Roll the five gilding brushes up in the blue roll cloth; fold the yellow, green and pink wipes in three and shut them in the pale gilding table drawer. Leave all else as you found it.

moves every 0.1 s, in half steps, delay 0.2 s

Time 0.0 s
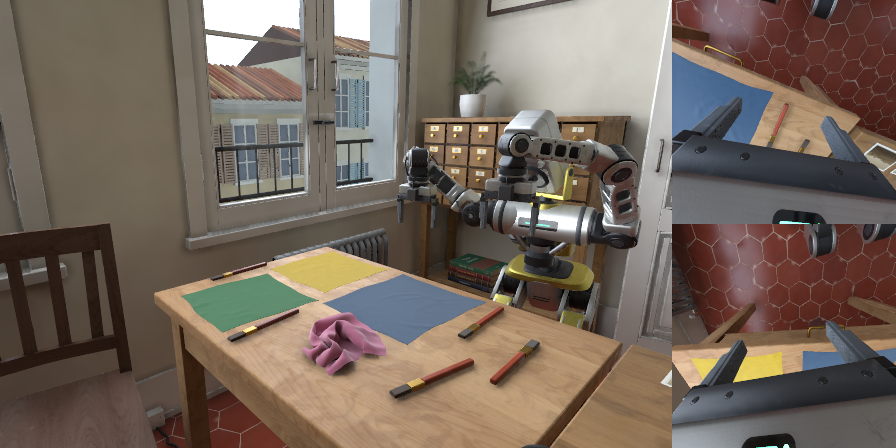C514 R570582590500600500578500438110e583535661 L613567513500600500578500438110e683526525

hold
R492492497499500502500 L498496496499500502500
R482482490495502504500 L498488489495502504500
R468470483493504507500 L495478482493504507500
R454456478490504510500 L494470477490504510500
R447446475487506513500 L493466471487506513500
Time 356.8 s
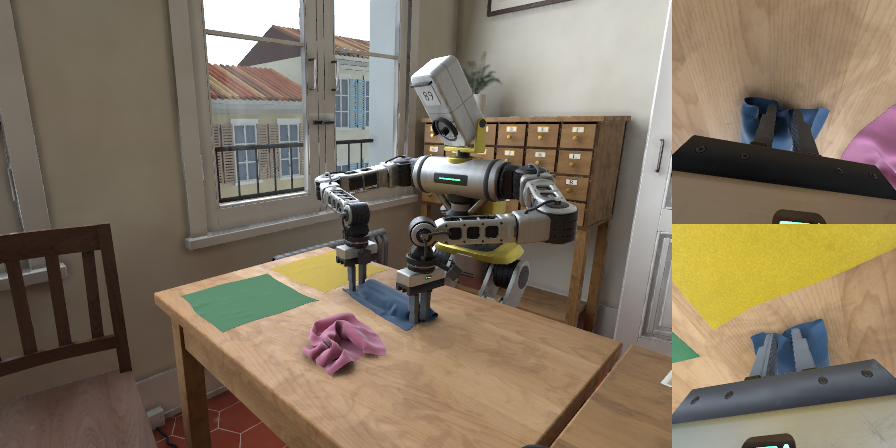C514 R518614533500600500584499554017e497552601 L552613482499600500416500446017e625553478

R504506505 L503504502
R505506503500502500494 L505504503501500498494
R505506503502500501494 L505504503499500497494
hold
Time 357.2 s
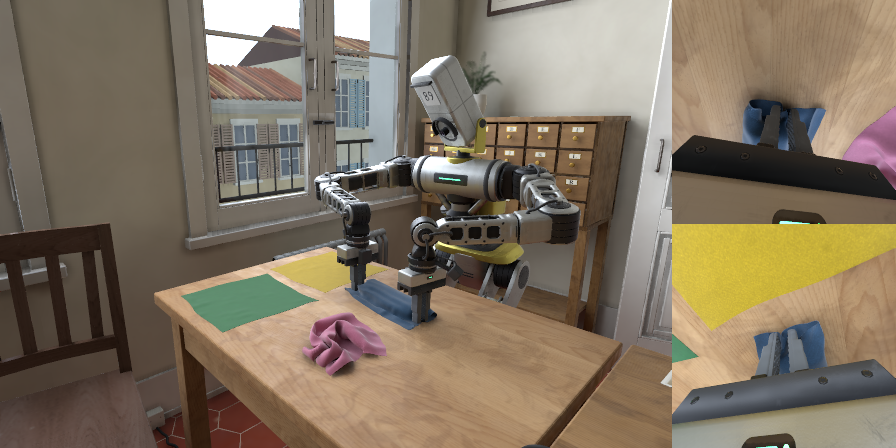C514 R519614533500600500584500554005e497552602 L553613483499600500416499446006e625553478

hold
hold
hold
hold
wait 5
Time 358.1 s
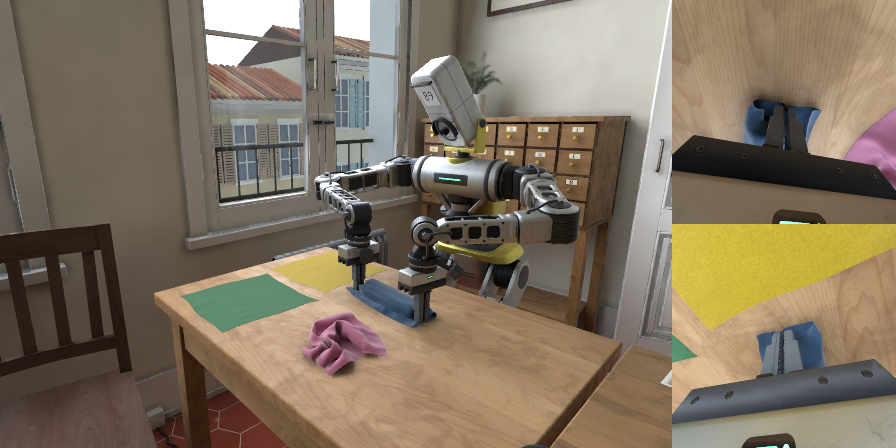C514 R519614533500600500584500554004e497552601 L554613483500600500416500446004e625553478

hold
hold
hold
hold
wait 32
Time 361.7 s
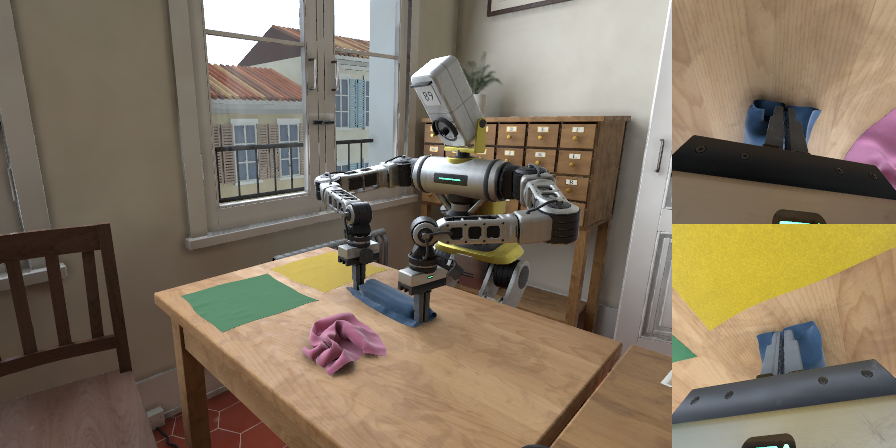C514 R519614533500600500584500554004e497552601 L554614483500600500416500446004e625553478

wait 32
R502506504501500498495
hold
hold
hold
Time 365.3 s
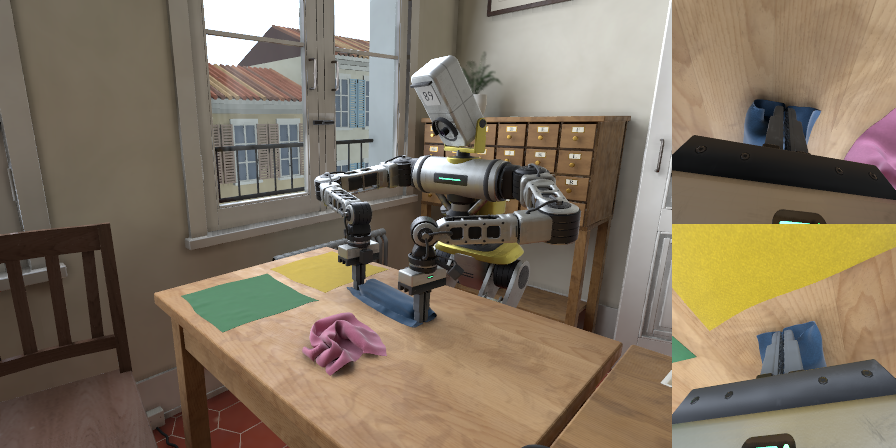C514 R519614533500600500584500554002e497552602 L554613483500600500416500446004e625553478

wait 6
R500500500500500500500 L500500500
hold
hold
hold
R500502500500500500510 L500502500500500500505
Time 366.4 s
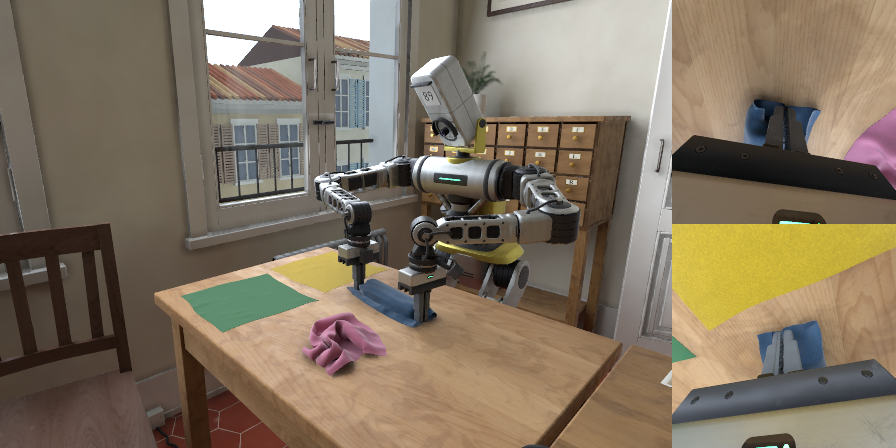C514 R519614533500600500584500554002e497552602 L554613483500600500416500446004e625553478

R500502500500500500507
hold
hold
hold
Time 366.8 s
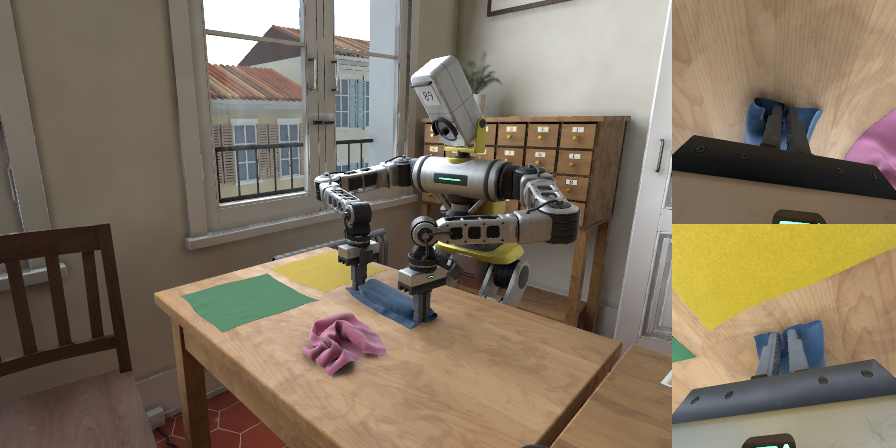C514 R519614533500600500584500554009e497552602 L554613483500600500416500446008e625553478

hold
hold
R500500500500500500495 L500502500500500500495
hold
hold
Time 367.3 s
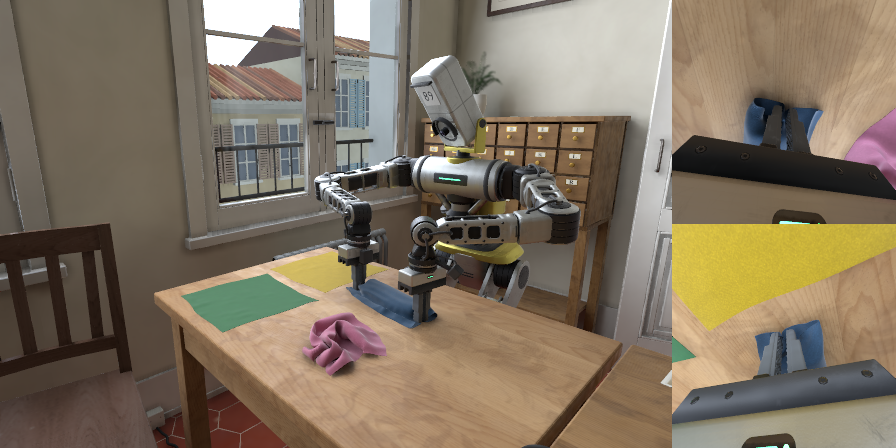C514 R520614533500600500584500554002e497552602 L554613483500600500416500446005e625553478

hold
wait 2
L500502500500500500490
hold
hold
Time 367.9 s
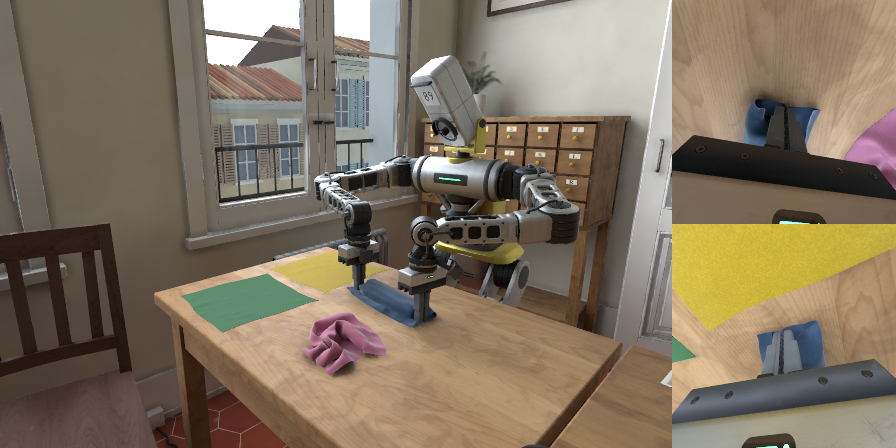C514 R519614533500600500584500554002e497552602 L554613483500600500416500446003e625553478

hold
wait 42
R500498500502500501500 L500498500
R500494500502502501500 L502494501
R502490501 L502488501
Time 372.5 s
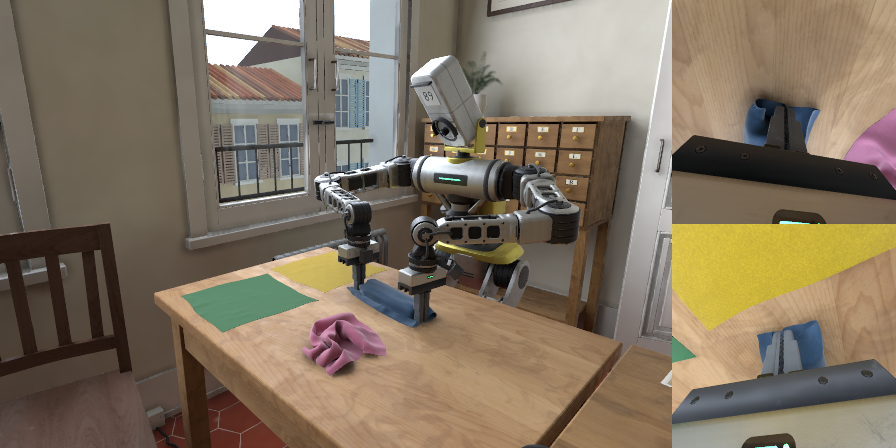C514 R519614533500600500584500554002e497552602 L554613483500600500416500446002e625553478

R503486502 L502484501
R503482502 L502482504
R504482501 L502482504
R506482502 L505482503
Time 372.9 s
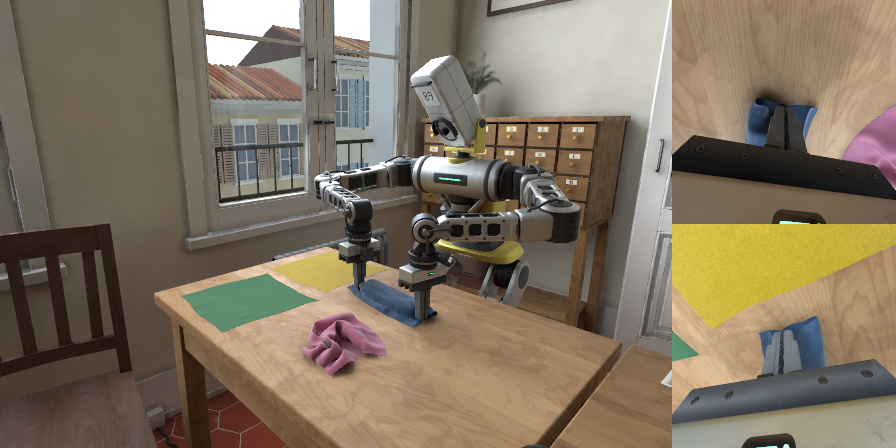C514 R520611534500600500584500554002e497550602 L554611483500600500416500446002e626552478

R508482503 L505482503
R509482504 L505482503
R508482506 L505482503
R507482505 L504482505
